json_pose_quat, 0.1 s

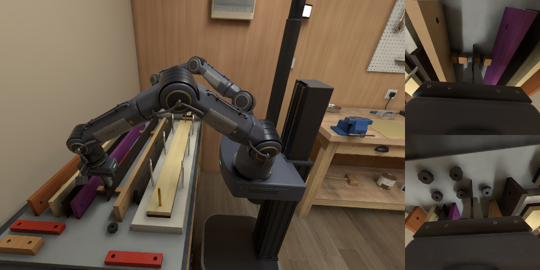R 590 -418 88, 0 26 -97, -100 2 1, 2. L 601 253 89, -1 -26 -97, 100 -2 0, 2. Base. Camera 255 778 590, 2 -88 -47, -100 -4 4
{"right": {"position": [0.590, -0.418, 0.088], "rotation": [0.091, -0.695, 0.707, 0.093], "gripper": 0.002}, "left": {"position": [0.601, 0.253, 0.089], "rotation": [0.092, 0.708, 0.694, -0.094], "gripper": 0.002}, "base": [0.000, 0.000, 0.000]}

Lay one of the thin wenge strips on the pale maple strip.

{"right": {"position": [0.590, -0.417, 0.102], "gripper": 0.000}, "left": {"position": [0.601, 0.253, 0.103], "rotation": [0.092, 0.709, 0.693, -0.093], "gripper": 0.000}}
